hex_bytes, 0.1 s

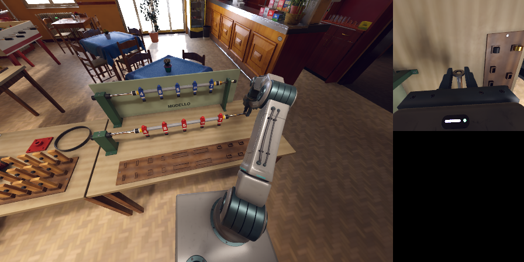R 351 618 691, 0 100 0, 22 0 -98, 28. Base. Camera 764, 0 76 65, 100 0 0

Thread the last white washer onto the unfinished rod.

7C17FD7FD800800800FFF800800800
